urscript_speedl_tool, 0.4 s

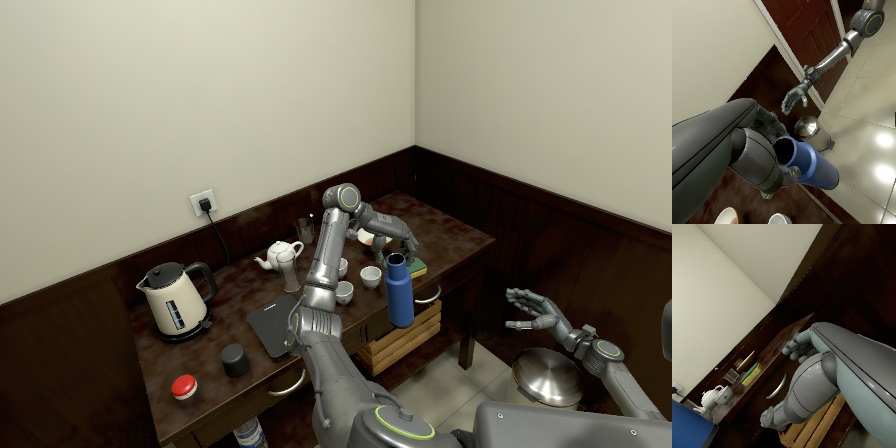R 438 875 805, -93 8 37, 36 -13 92, 100, tips 18 -3 148, 25 115 149, 5 114 149, -15 115 145, -33 116 126. L 93 655 805, 7 100 4, -100 7 -3, 46, tips 19 -24 148, 26 -89 149, 5 -87 149, -15 -81 144, -32 -82 130. Camera 904, -6 54 84, 99 11 0

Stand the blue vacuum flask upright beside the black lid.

speedl(in_tool([0.000, 0.000, 0.000, 0.00, 0.00, 0.00]), a=5) # right
rq_move(32) # right
set_thumb([0.000, 0.000, 0.000]) # right
set_index([0.000, 0.000, 0.000]) # right
set_middle([0.000, 0.000, 0.000]) # right
set_ring([0.000, 0.000, 0.000]) # right
set_little([0.000, 0.000, 0.000]) # right
speedl(in_tool([0.031, 0.207, -0.157, -0.02, -0.01, -0.43]), a=5) # left
rq_move(185) # left
set_thumb([0.000, 0.000, 0.000]) # left
set_index([0.000, 0.000, 0.000]) # left
set_middle([0.000, 0.000, 0.000]) # left
set_ring([0.000, 0.000, 0.000]) # left
set_little([0.000, 0.000, 0.000]) # left
